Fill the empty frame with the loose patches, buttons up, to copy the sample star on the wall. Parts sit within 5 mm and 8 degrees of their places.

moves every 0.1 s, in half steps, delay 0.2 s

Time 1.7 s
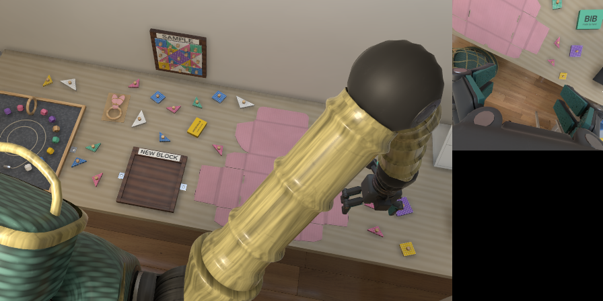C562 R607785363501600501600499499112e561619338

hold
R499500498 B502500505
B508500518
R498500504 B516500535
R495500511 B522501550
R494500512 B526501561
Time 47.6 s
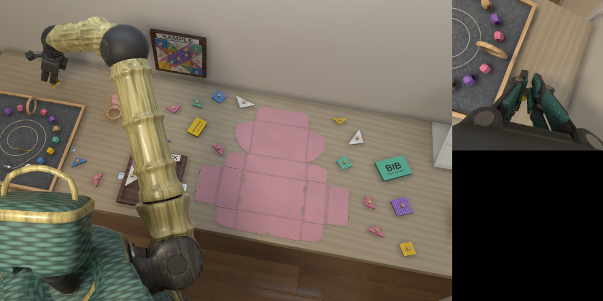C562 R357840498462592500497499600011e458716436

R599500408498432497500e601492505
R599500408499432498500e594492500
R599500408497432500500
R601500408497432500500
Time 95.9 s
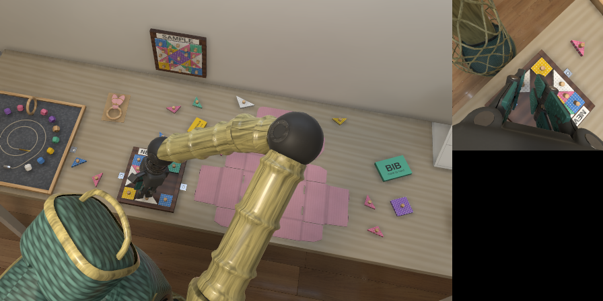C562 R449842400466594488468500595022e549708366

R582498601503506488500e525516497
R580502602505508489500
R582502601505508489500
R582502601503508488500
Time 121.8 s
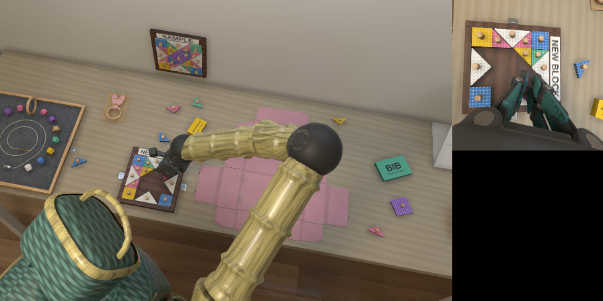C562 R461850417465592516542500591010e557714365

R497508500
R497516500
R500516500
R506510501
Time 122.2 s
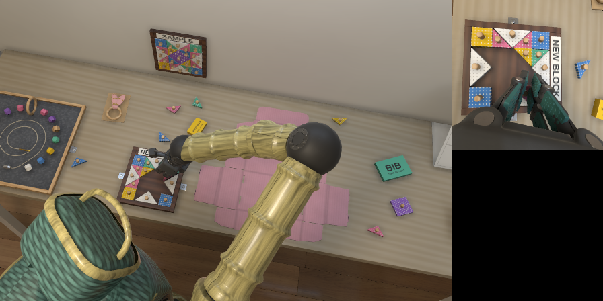C562 R461852417465592516542500591010e556714366

R507506500
R507504500
hold
hold
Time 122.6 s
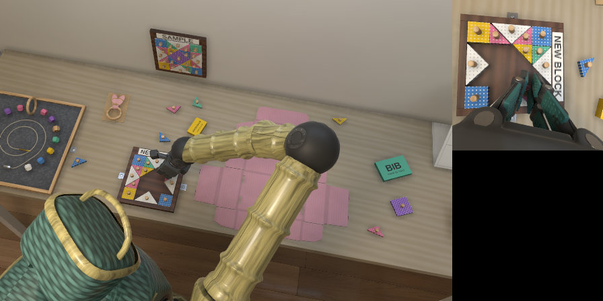C562 R462854417465592516542500591010e556715366

hold
R500500500500500500510
R500500500500500500505
hold
hold
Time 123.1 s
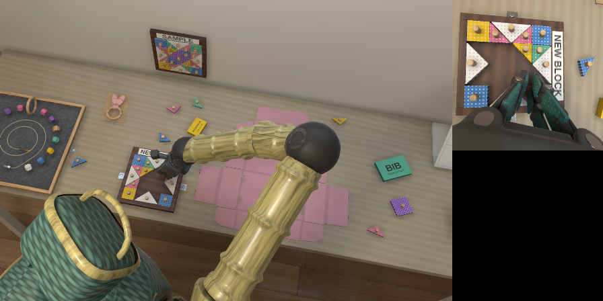C562 R463854417465592516542500591020e557715366

R498488501
R500464500
R515446511498500497506e535492470
R541438529496502491500e552500462
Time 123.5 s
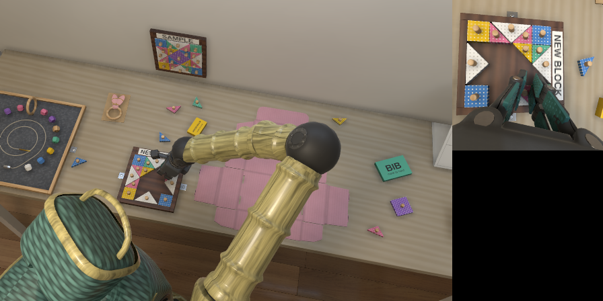C562 R463852418465592516542500591016e558714365

R565450549493502488500
R580472558491502482500
R583490563488504477500
R585498565488504474500e489506513
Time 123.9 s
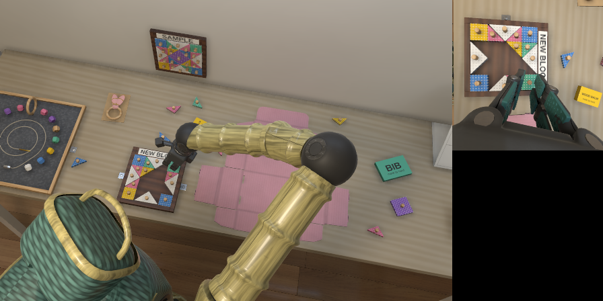C562 R473841425472595513543500590022e566714358

R586506563489504475500e487512519
R589514564489504475500e481514524
R580526558489504478500
R562540547493502483500
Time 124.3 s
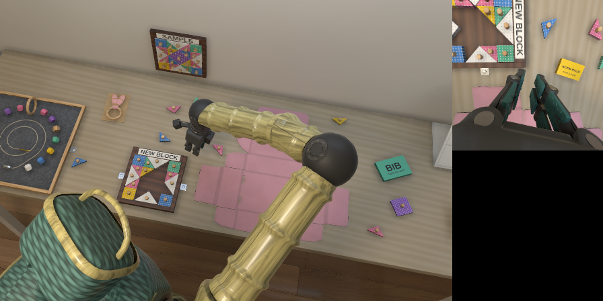C562 R491841438489599505546500589022e564717362

R540546530
R519544513499500496500
R505530504
R497514500
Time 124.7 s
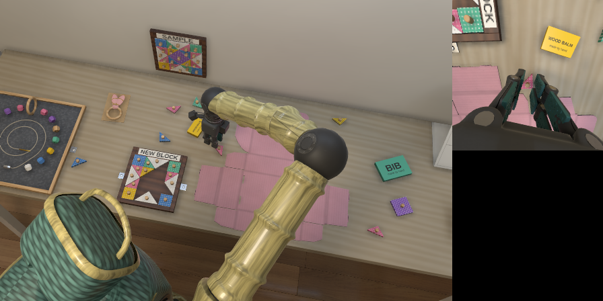C562 R503849447498600500547501588022e562722367

hold
hold
hold
R500516500502500499500e502510506
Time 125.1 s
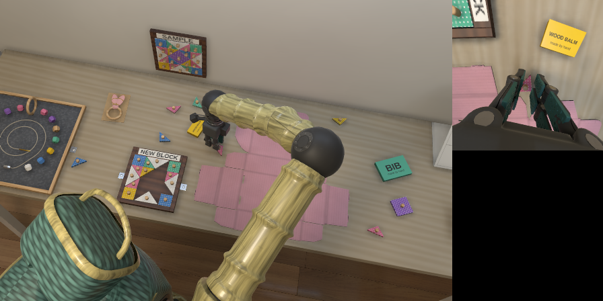C562 R503851447499600500547500588022e561723368

R498528501
R500528500
R501518502500502500485
R500508500
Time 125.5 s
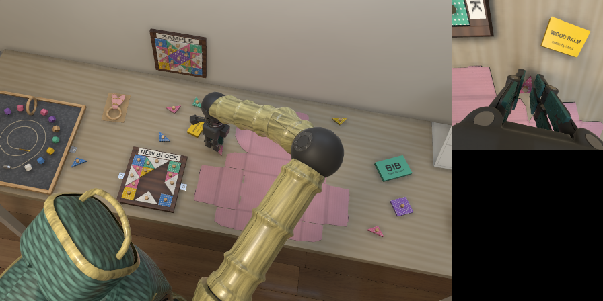C562 R503855447499600501547500588022e561725370

R502502499
R502502499
hold
hold
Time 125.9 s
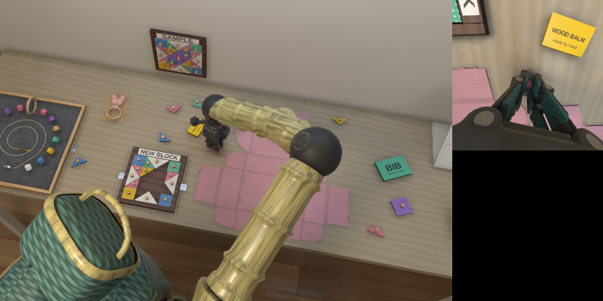C562 R503857447499600501548500588010e561726370

R499480498500498500500
R494456495500496500500
R472432478500484500500e502462476
R446426460500470500500e498456474
R422446441500452500500e489464485
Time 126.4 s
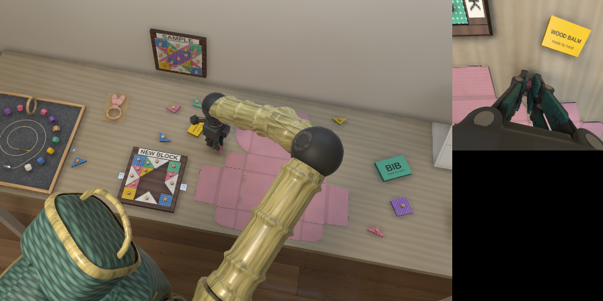C562 R502851446499600501545500589010e561720367

R402470428500438500500e482476499
R395490421499432498500e477488509
R395498418497430500500e475496516
R397502417498428501500e470500520
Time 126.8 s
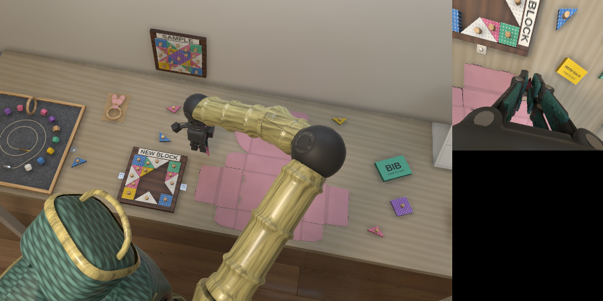C562 R485841433500600502509498600010e557714365

R398502419498428501500e467502522
R399500420498430501500e462506526
R402502421498430501500e457508529
R406508423498432501500e452510533
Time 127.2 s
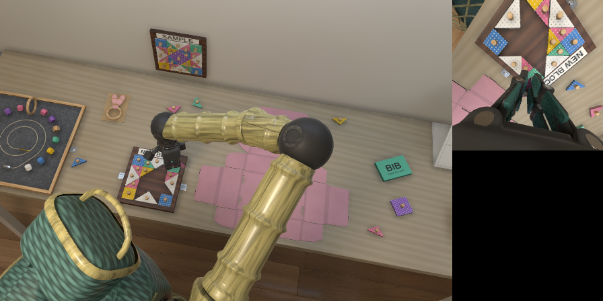C562 R463841415500600501457499590010e549714370

R412518428498436501500e447516536
R429532443498452501500e451524538
R453546463498470501500e459530535
R477544482498484501500e475528526
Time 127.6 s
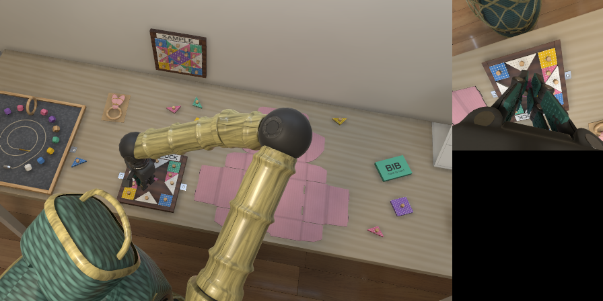C562 R443843399499600500420499560010e538716378

R492534493e487522517
R500518500e496510508
Re498504501
R500500500
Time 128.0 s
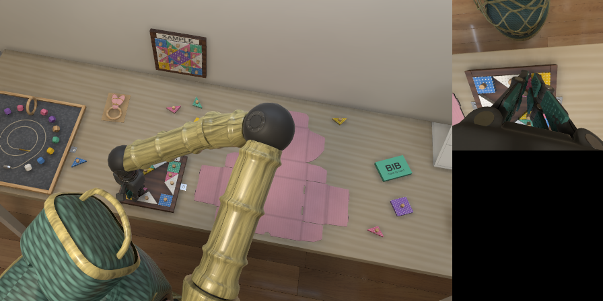C562 R438852395499600499414499551010e534721382

hold
R500500500
R501508502
R501514502
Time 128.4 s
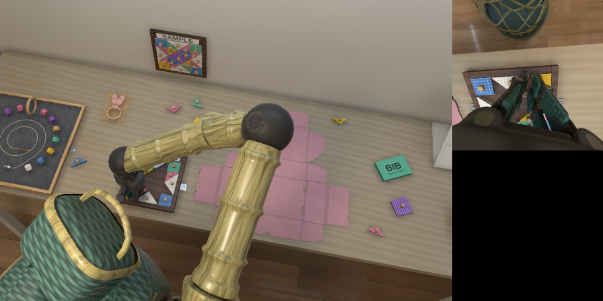C562 R438852395499600500414499551010e534721382

R499514498503500500500
R498510497
R496506495
hold
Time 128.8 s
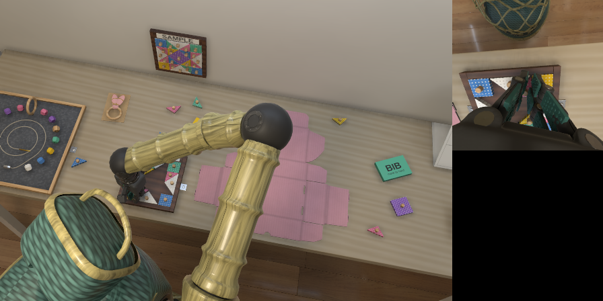C562 R439855395499600501414499551010e532722383

R499502498
hold
hold
hold
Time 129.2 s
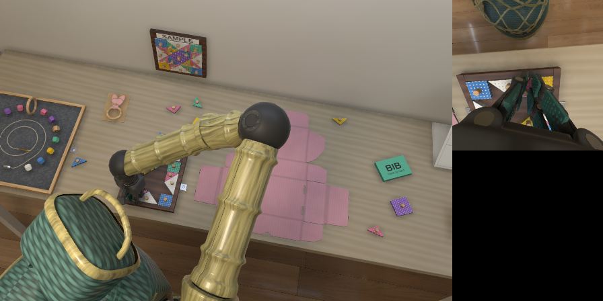C562 R438855395499600501414499551010e532722383

R500500500500500500510
R500500500500500500505
hold
hold
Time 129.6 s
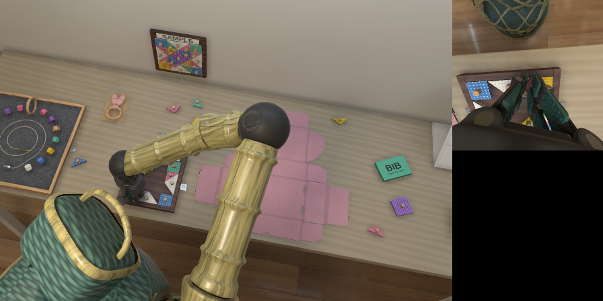C562 R438855395499600501414499551019e532722383

R500496500
R500474503e511492492
R502450509500500500507e520480483
R511438542e531480478
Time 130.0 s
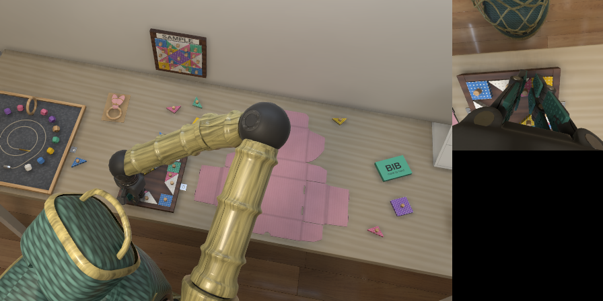C562 R438853395499600501414499551016e533721382

R522440581e537492480
R529458610e536512491
R534482624e525530504
R535496628499498498500e515542514
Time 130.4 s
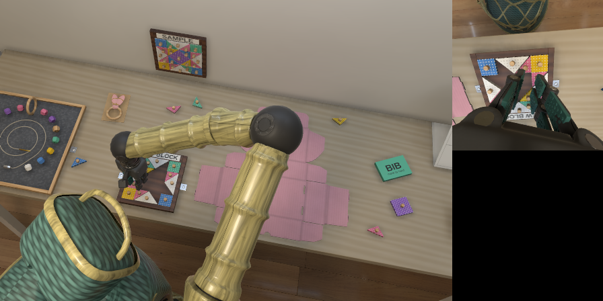C562 R442841410499600501414499551023e540719378

R535500628e507542517
R536502630e499538518
R536502630e493540520
R534502631e488546524
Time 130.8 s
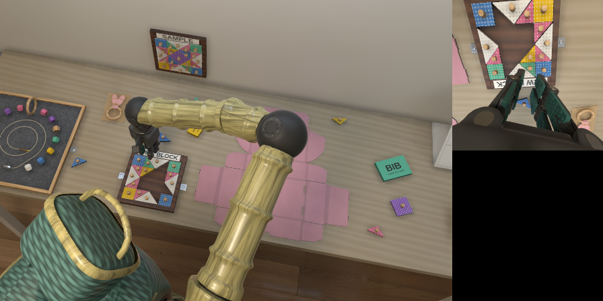C562 R450840438499600499414499550023e542728382

R533502630e480548527
R533506630502498499500e476554528
R531514624
R526532603
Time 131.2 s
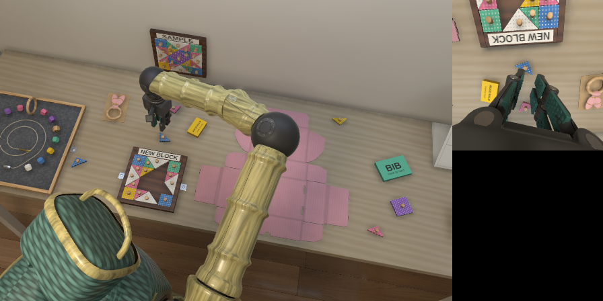C562 R457841465499600499413500550023e539739387

R519544573
R510546540
R502538513e495526506
R498522501e502518503
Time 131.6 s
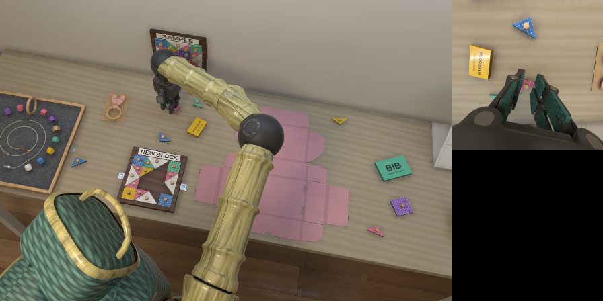C562 R462849482499600499413500550023e532750393

R497508500e503508500
Re500500500
hold
R502500499
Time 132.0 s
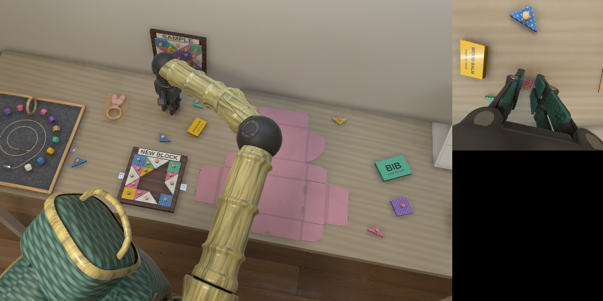C562 R462851482499600500413499550023e532752393

R502500499
hold
R499500498
hold
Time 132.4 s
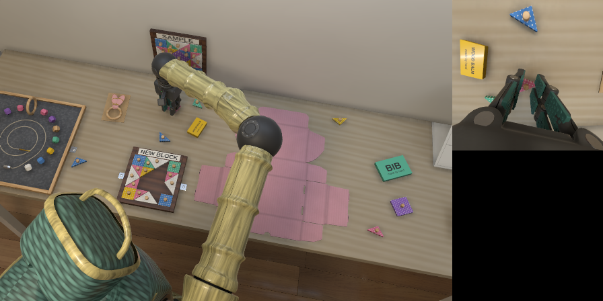C562 R462851482499600500413499550023e532752393

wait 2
R499514498
R499528498501498502500
R499528498
R500518500500500500484
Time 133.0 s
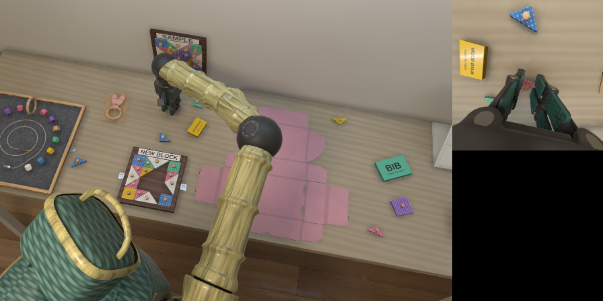C562 R462854482499600500413499550023e532754393

R500508500
R500502503
hold
hold
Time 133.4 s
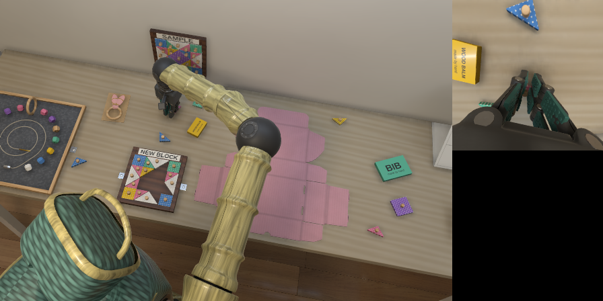C562 R462857482499600500413499549011e532755394

hold
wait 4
R499478498
R498452494500502500500
R498430467500512500500e523446481
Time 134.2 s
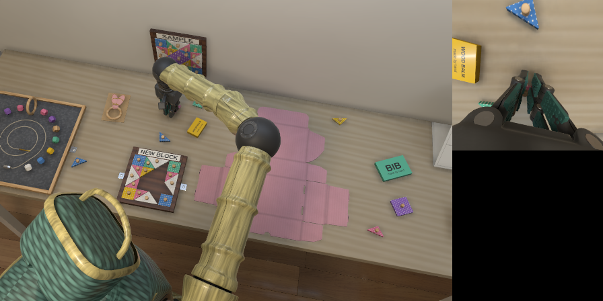C562 R462856482499600500413499549011e532754393

R496426434500524500500e536426468
R493446403500536500500e540422463
R490472385498546501500e536424461
R490492378497552500500e527430463
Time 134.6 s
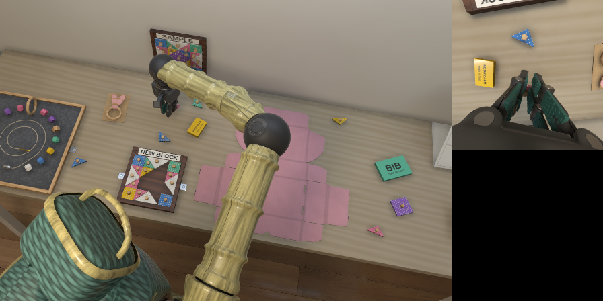C562 R461842469499600502422498563011e538739387

R492498377497552500500e520432463
R491500375498552501500e514436465
R492498377498554501500
R493500376496554501500
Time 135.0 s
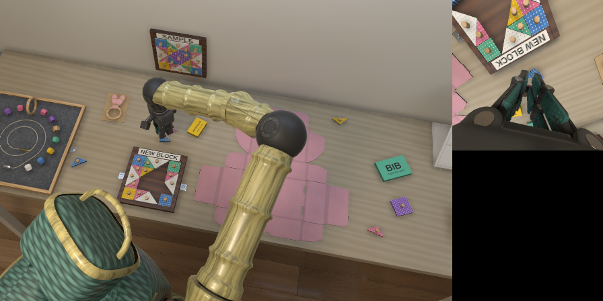C562 R459841443499600502451498587011e543724379

R493502376496554501500e492434466
R496508379498552501500e486440468
R496514386498548501500e477446475
R495532409497536500500e471468491
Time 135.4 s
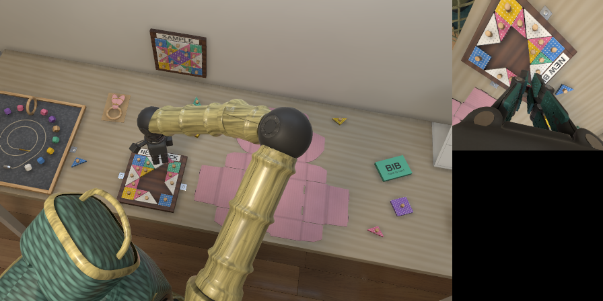C562 R457841417499600502489498599011e541709372

R497546438497524500500
R499548468497512500500
R500536490
R500520497500502500500
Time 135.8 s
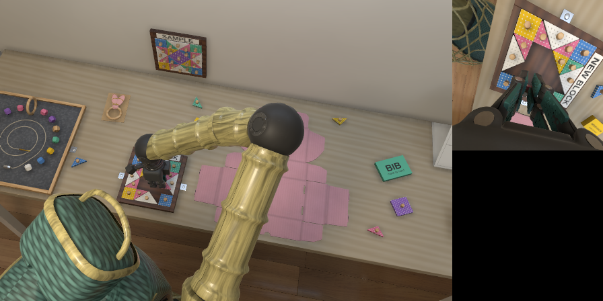C562 R457850403500600500508500600011e535705372

hold
hold
R499500498
hold
